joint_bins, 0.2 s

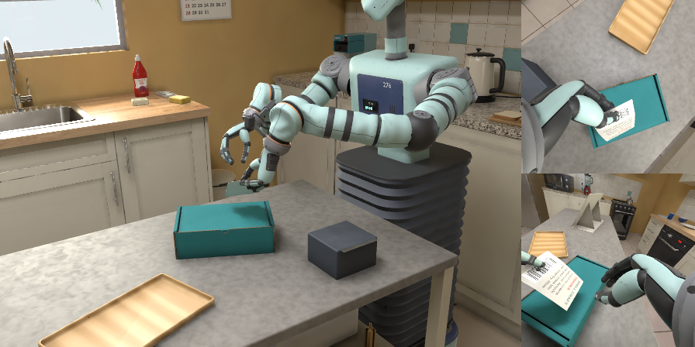R joints 57 12 -22 97 47 -112 115, 606 -23 190, 25 49 -84, 89 -46 0, 18, tips 13 24 104, 18 54 105, 3 55 105. L joints 79 42 -52 70 104 -88 157, 659 104 178, 23 -81 -54, -21 -58 79, 0, tips 13 -33 104, 18 -41 105, 3 -41 105. Torso joints 239. Base. Camera 1227 1062 605, -51 -79 -34, -84 55 -3

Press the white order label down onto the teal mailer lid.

128 128 128 128 128 128 128 55 128 128 128 128 128 128 128 128 128 137 109 126 103 125 129 118 0 128 128 128 128 128 128 128 128 128 128 128 128 128
